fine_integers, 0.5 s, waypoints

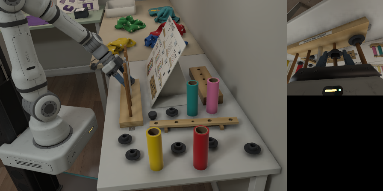R 319 262 75, 59 4 -81, -5 100 0, 49. Camera 734 -673 623, -30 80 -53, 95 29 -9
31857,26224,7464,-668,25084,278,4913

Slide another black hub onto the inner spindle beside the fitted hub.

31811,26309,4358,-680,25099,313,4317
